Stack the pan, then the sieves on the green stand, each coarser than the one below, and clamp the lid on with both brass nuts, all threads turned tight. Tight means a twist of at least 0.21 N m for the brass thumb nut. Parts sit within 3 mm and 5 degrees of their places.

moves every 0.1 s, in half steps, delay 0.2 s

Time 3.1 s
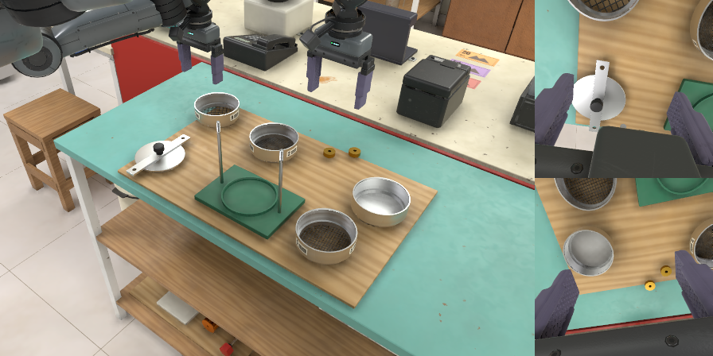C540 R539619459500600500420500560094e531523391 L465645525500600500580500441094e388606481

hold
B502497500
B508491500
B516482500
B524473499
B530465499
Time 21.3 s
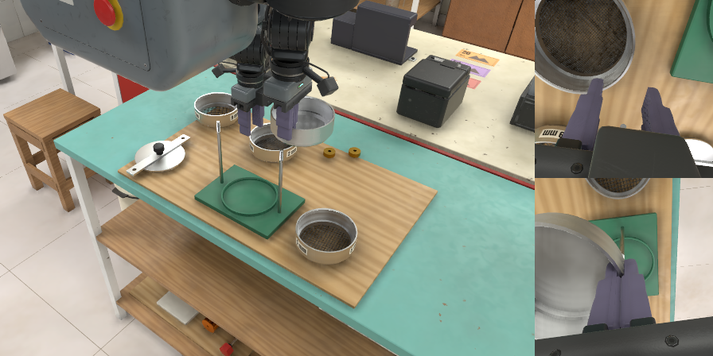C540 R510634448500600500445500416004e573535452 L496672507500600500441500419040e433577534

R416510509502506501500e417520551
R440510507e440518532
R465506505500502500500
R486502504
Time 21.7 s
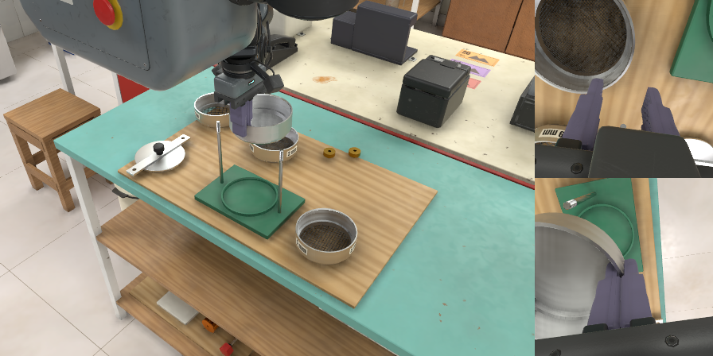C540 R490636450500600500441500419004e555538464 L496672507500600500441500419040e433577534

hold
hold
hold
R501510498 L505508496
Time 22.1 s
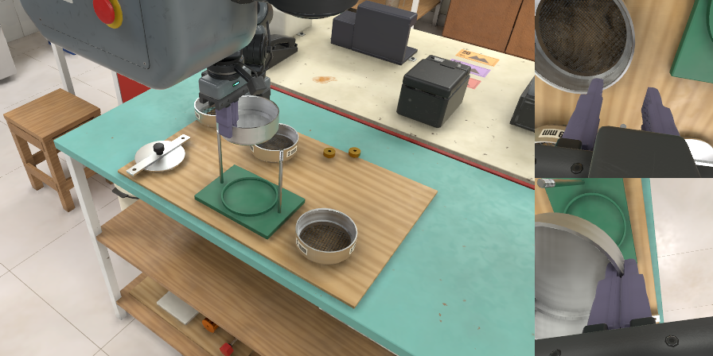C540 R487636451500600499441500420004e553538465 L496672506500600500441500419040e433577534

R502524497 L511518488
R502548497 L521534480
R503568499 L525546477
R500584500 L520550482501500498500
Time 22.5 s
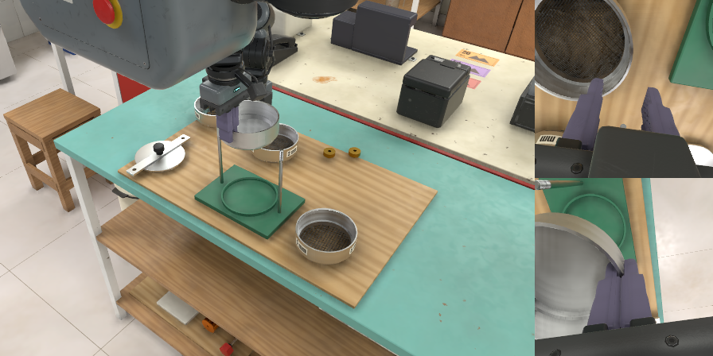C540 R487642450500600499441500419004e552543465 L499676504500600500441500419040e436579532

R500594500 L511548488
R500598500e504588477 L502538497
R502596501e505588471 L501528498
R502588501e507584465 L502514501
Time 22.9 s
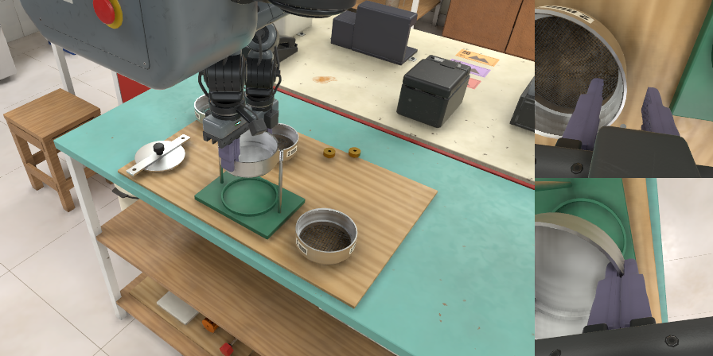C540 R487663450500600499441499419004e552559462 L502686501500600500441500419040e440584528

R500574500e506568466
R501556498e502546476 L499500502
R500538500e502534480
R501526503e505530480
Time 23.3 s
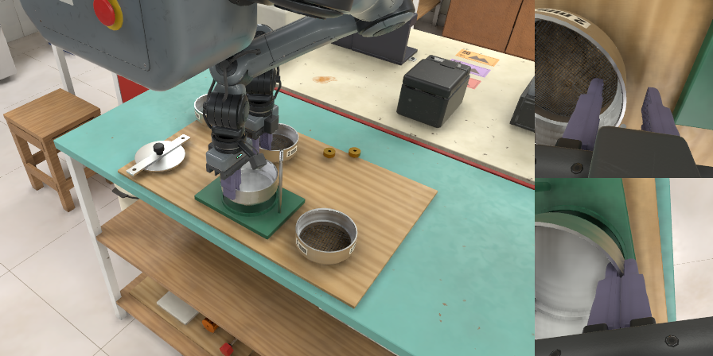C540 R488679450500600499441500419004e553574455 L502688501501600500441500419040e440585527

R500518500e506524482
R500508500
hold
R500502500500500500500
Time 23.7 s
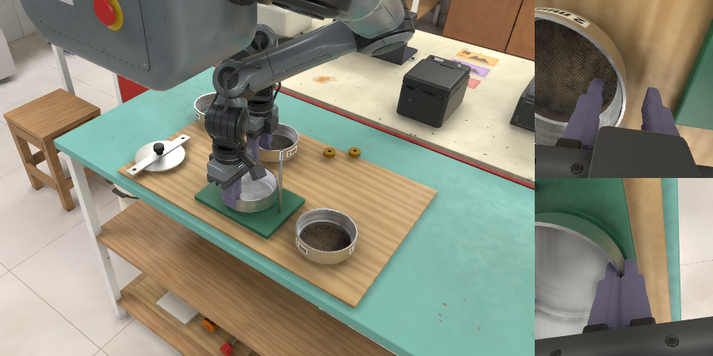C540 R487684450500600500441500419004e553579452 L502688501501600500441500419040e440585527

hold
hold
R500504500500500500524 L500500500500500500460
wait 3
R500500500
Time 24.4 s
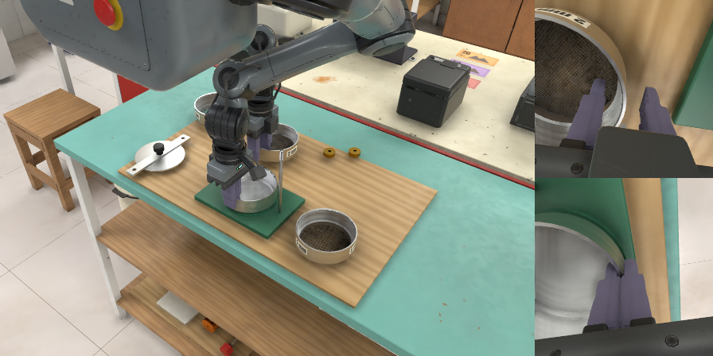C540 R488684450500600500441500419019e553579452 L502688501501600500441500419022e440585527

hold
R500496500 L500498500
R500486500 L500488500
R501470498 L501474498
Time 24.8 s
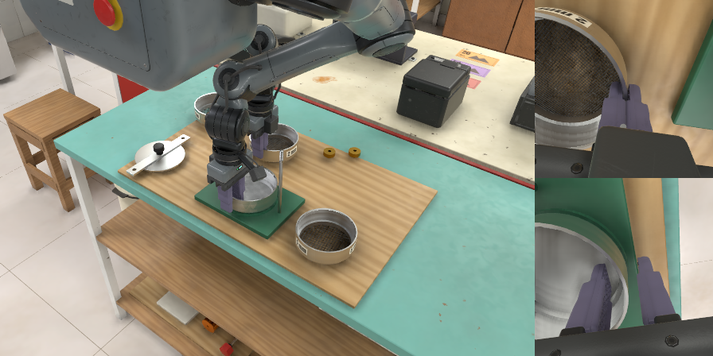C540 R487684450500600500441500419028e553579452 L502688501500600500441500419004e440585527

R506444497 L499454490
R512422491500500500503 L495436476
R536420474e539452504 L491424460e512466519
R558432455498500499505e558452487 L488418449e532442525
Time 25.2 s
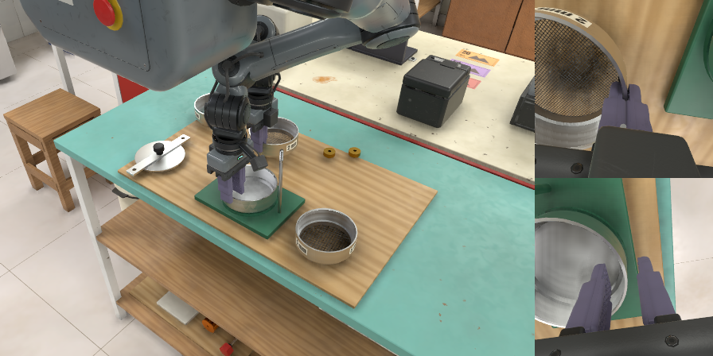C540 R489672449500600500441500419028e557574453 L501678499501600500441500419004e439583529

R577460443e574464464 L487420442e546430524
R584486435e583476444 L483424437e556424519
R587504430500500500500e590488420 L482428432e566422510
R587514430500500500504e597510380 L481430429e574416499
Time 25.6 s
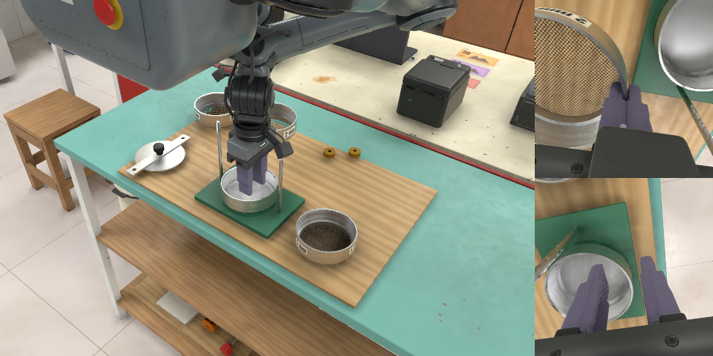C540 R504663438500600500441500419033e572565446 L498661487501600500441501419004e447569535

R587522433e598526335 L480434426e581412487
R583526432e584524306 L480436423e587410474
R578530437e560510304 L479440421e589414459
R571528444500500500503e538488335 L477448420e585428450
